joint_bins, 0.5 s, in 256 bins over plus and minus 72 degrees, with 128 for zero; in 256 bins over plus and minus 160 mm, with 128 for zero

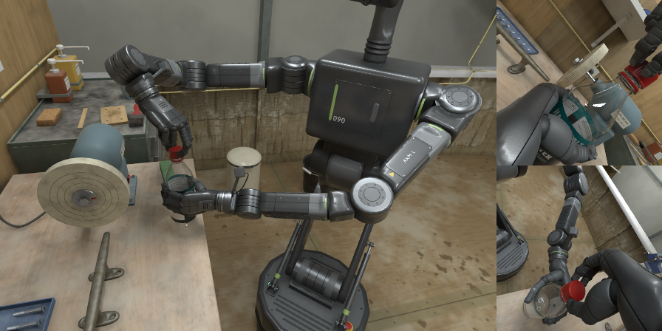R joints 81 62 -59 80 118 -100 -67, 440 -346 1128, 0 0 -100, -5 100 0, 26, tips 15 25 124, 24 66 125, 5 66 125, -10 43 56, -22 42 51. L joints 56 -15 -91 54 91 15 57, 435 -371 1003, -21 -98 0, -98 21 -2, 50, tips 15 -9 124, 21 -76 125, 4 -72 125, -12 -74 122, -28 -90 109. Torso joints 354. Camera 917 142 1535, -72 -41 -56, -52 85 4

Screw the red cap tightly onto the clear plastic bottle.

123 145 130 153 116 160 179 30 128 130 127 128 127 128 129 127 128 128 128 128 128 128 128 128 128 128 128 128 128 128 93 128 128 128 128 128 128 128 128 128 128 128 128 127 127 128 128
